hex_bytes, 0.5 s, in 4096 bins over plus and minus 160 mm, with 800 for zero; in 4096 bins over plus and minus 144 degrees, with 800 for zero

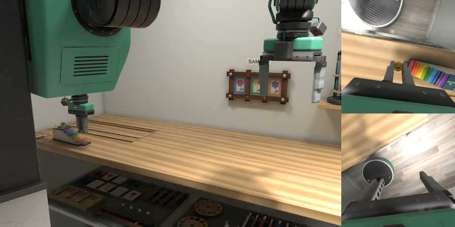R 261 103 641, 0 100 0, 66 0 -75, 110. L -384 341 1205, 1 100 1, -85 0 52, 19. Base. Camera 424, 0 22 98, 100 1 0

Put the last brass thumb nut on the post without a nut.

7FC7FE7FE80080080000071FE0A6AF800800800EB3800800800
